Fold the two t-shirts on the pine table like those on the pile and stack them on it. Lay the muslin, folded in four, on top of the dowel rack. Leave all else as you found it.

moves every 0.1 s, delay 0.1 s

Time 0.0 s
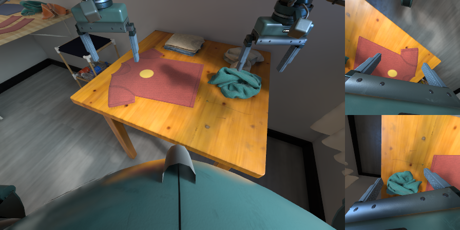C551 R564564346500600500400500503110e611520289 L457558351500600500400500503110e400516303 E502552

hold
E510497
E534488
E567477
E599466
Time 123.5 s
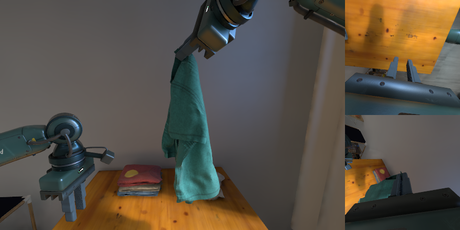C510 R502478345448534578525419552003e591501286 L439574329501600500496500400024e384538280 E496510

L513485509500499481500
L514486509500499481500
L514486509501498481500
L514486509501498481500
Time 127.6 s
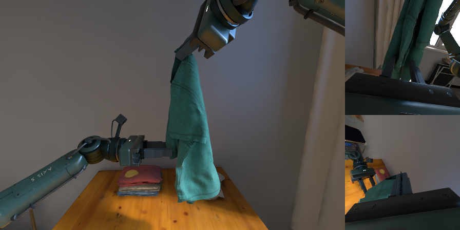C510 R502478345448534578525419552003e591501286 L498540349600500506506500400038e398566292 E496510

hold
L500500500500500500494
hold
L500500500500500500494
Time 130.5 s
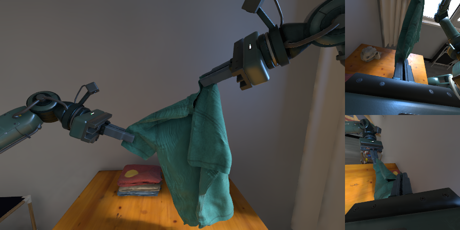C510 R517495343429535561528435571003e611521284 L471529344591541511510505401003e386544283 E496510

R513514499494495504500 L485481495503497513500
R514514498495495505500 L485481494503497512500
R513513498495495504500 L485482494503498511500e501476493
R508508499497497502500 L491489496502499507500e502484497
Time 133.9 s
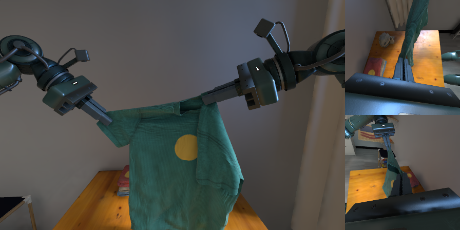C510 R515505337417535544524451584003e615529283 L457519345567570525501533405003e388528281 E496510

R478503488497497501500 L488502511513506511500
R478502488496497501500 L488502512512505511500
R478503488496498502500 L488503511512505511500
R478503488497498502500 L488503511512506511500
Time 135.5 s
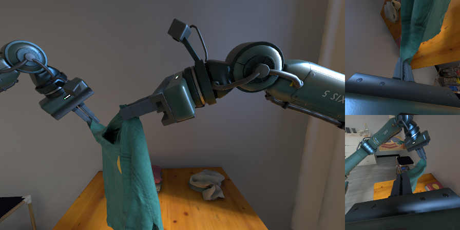C510 R474510318409535524514470595003e595517296 L437524362529577557436560452003e387526280 E496510

R467504492497498501500 L491504507503508515500
R467504493497497501500 L491504506502508515500
R467504493497497501500 L491504506502508515500
R467505493497498501500 L492504506503508515500
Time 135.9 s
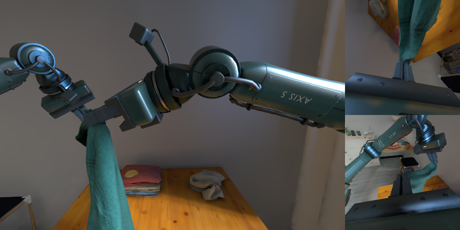C510 R459512314408535519510475596003e584513300 L433526365518580557418544463003e390525281 E496510

R466505493497498501500 L492504506503508515500
R466503493497498501500 L492504505503508515500
R467504493497498501500 L492504506503507515500
R467504493497498501500 L491503506503508515500
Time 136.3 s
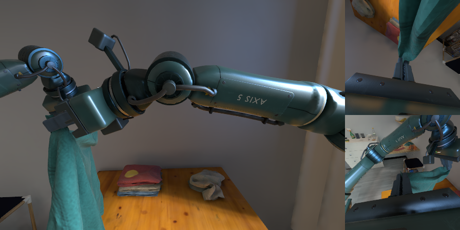C510 R445514311407534515508479598003e571511303 L429528368507581559407526475003e391524282 E496510

R467504493497498500500 L492503505503508515500
R469504493497498500500 L492504505503507513500
R481503496e483498500 L495503503501504508500
R494501499499500501500e495498499 L498501501500502503500
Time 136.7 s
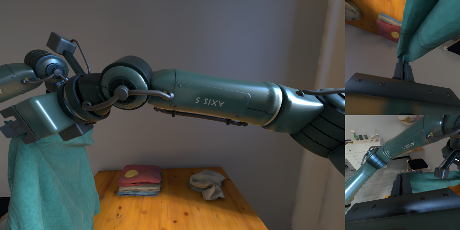C510 R431516308407535511505483598003e557510304 L425529370497579561401507486003e391523282 E496510

Re501499499
hold
L500500501
R507505500500499499500 L507506501
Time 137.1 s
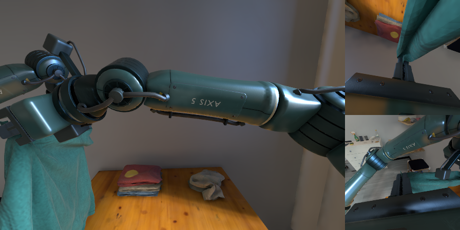C510 R431516308407534511505484599003e556510304 L425529370496579561401505487003e391523282 E496510

R516513501500499498500 L516514501500501501500
R522518502499500498500 L522518501500502502500e503502504
R522520502499500498500 L522519501500502502500
R522522501499499497500 L521520501
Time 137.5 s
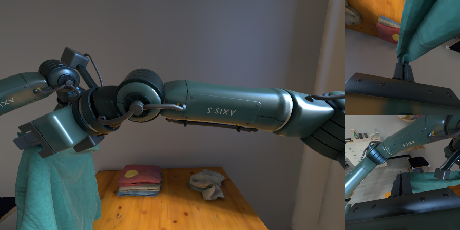C510 R438521309407536510505484599003e562512305 L432535370496579561401504489003e392524283 E496510

R524524501499499497500 L522524502501501501500
R527526502498499497500 L524525502
R527527502498499496500 L525525502
R527528502498499496500 L524525502500501500500
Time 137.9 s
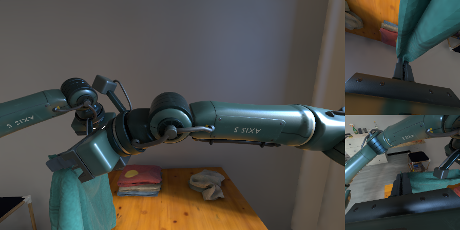C510 R448532310409540509503486599003e572517306 L442545371496578562401503490003e394527286 E496510

R527528501498499497500 L524526501501501501500
R527527501499499497500e525514496 L524526501501501501500
R527528502499499496500e525514495 L524526501
R527527502498499496500 L524526502501501500500
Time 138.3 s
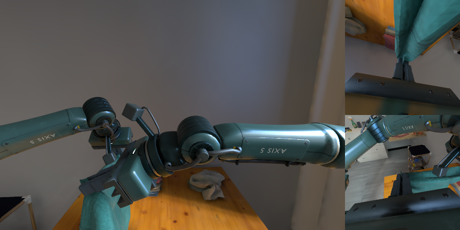C510 R460544310411545507501487599003e583523305 L453557372496578563400502491003e398530290 E496510

R527527502498499497500 L524525502501501501500
R527528502498499497500 L524525501
R528528502498499496500 L525526501500501501500
R527528502498499496500 L524526502501501501500
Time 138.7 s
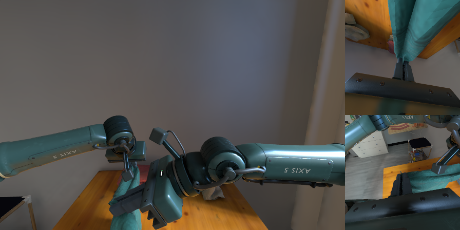C510 R472556311413549504499490600003e593532303 L463568373496577563400501492003e403534295 E496510

R527528501498499497500 L523525502
R526528501498499497500 L523525501501501500500
R526527501498499496500 L523525501
R525527502499499496500e517513487 L522524502
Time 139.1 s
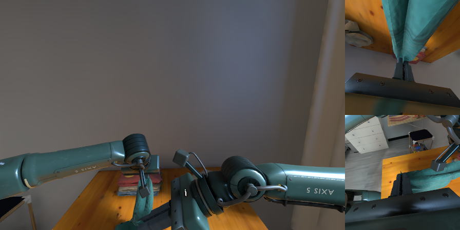C510 R484568312415553502498493600003e603540298 L474579373496576564400500494003e410538299 E496510

R524527502499499496500e518510486 L521523502501500500500
R525527502498499496500 L521523501
R525527502498499496500 L520524501
R524528502498500496500 L521523501501500500500
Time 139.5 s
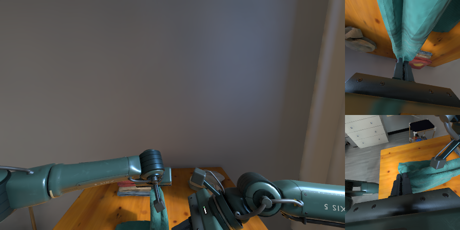C510 R495580312418558499496495600003e611546292 L483589374496576565400500493003e417543303 E496510

R524528501499500496500 L521524501
R525527501499499496500 L521524501
R524527502498499496500 L521523501501500500500
R524528502498499496500 L521523501
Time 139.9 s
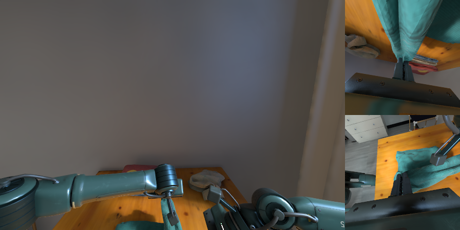C510 R505592313422562498495497600003e617551286 L492600374496575566400500493003e426548305 E496510

R525528502498499496500 L521523502
R523525501499499496500 L519522501501501500500
R520522501499500496500 L516519501
R517520501500500496500 L514516501
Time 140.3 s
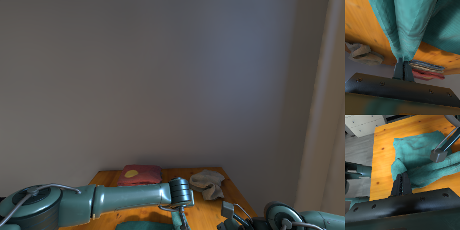C510 R515603314425566496494500600003e620555280 L500610375496574567400500494003e435554307 E496510

R516519501500500497500 L513513501
R515518501500500497500 L513512500
R514518501500500497500 L512512501
R514518501500500496500 L512512501
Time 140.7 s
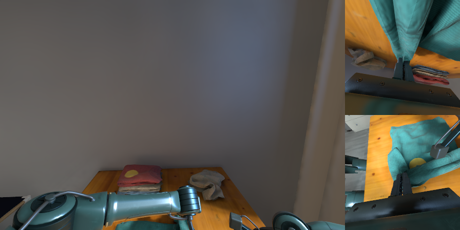C510 R522611314429570496494500600003e623557276 L506615375496574567400500494003e441558307 E496510

R515518501500500496500 L512512500500500500500
R515518501500500497500e502500496 L511511500
R515518501500500497500e502500496 L512512500
R510512501e501499498 L508509501
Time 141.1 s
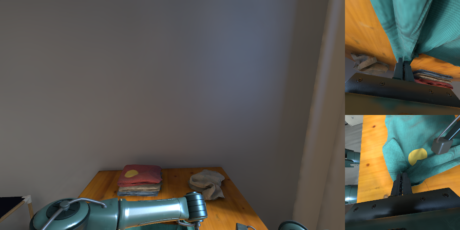C510 R528619315432573496494500600003e624557274 L511620376496574567400500494003e447561306 E496510

hold
R501501500500500499500
L500500500
R500500500
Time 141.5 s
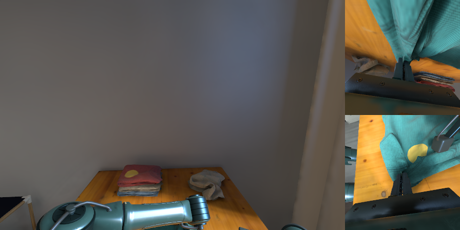C510 R530621315433574496494500600003e624557274 L513622376496574567400500494003e450563306 E496510

E500507
E503529
E506562
E510593
E512612
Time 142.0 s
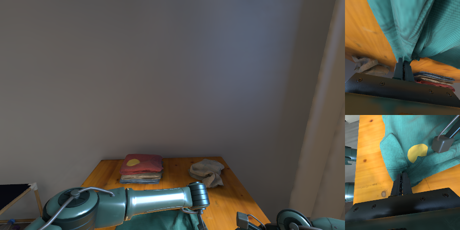C516 R531619315433574497495500600003e624555273 L514620376497574567400500495003e451560306 E497516

E512612
E510592
E506558
hold
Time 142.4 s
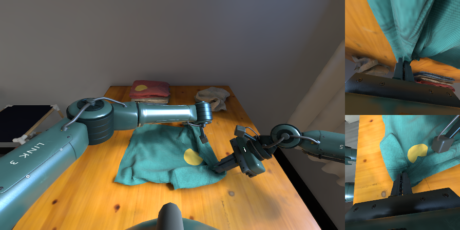C542 R536610316433574500500500600003e626546269 L522610378500574567400500500003e455551312 E499542

hold
hold
hold
hold
hold
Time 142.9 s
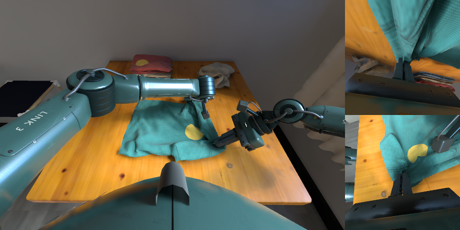C548 R536608317433574501501500600003e627544269 L523609379501574567400500501003e456549313 E500548

R507496501500500503500 L507496501500500498500
R515492503500500507500 L515493503500501497500
R518490504500500508500 L519491504500502496500
R518490504500500508500 L518492504500502496500
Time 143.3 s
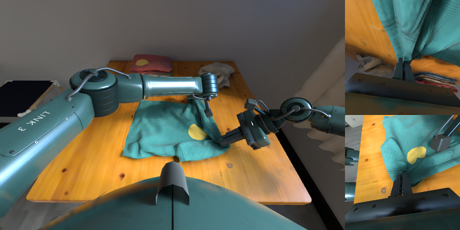C548 R540606317428570501501500600003e628544266 L527607380504574567400503502003e458549313 E500548

R518491503500500508500 L517493504499502496500
R519493503500500507500 L519495503499502496500
R519498503500500505500 L520498502500501496500
R519502502499500503500 L520503502500501496500
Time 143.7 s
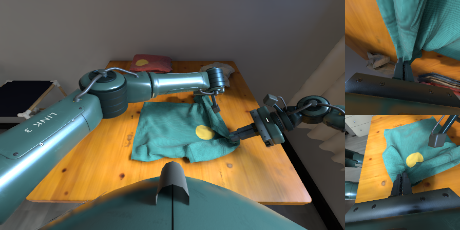C548 R548602319421562501501500600003e630544259 L535604381510575566401509504003e463548312 E500548

R520505502499500502500 L519506502500501497500
R520505502500500502500 L519507502499502497500
R520506501500499502500 L520505501499502497500
R518506501500500502500 L517504501500501497500e518518488
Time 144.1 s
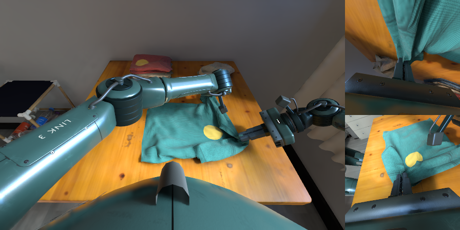C548 R557604320419559501501500600003e631544256 L544606382515575565401514506003e472551308 E500548

R512504501 L509503501e510519491
Le502510496
L500500501
hold
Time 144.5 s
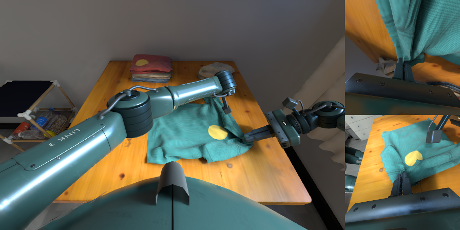C548 R561606320418558501501500600003e631544255 L547607382517574565402516507003e477556304 E500548

hold
hold
hold
R500500500500499501526 L500499500500500500527
hold
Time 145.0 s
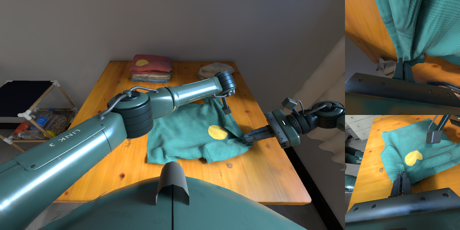C548 R561606320418557501501500600004e631544255 L547607382517574565402516507003e477556304 E500548

R500500500500500500500
hold
hold
hold
